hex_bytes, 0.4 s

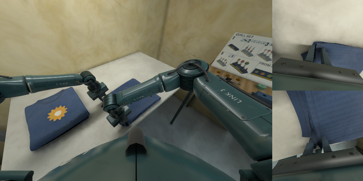R -69 493 236, 13 98 12, 73 -17 66, 27. L -219 493 398, 14 98 14, 72 -19 66, 21. Base. Head 0 46. Camera 1311, 0 72 70, 100 0 0

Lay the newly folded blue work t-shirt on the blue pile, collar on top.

8018468087AE805801E188008358017C27FC7FFE7D800800800800800
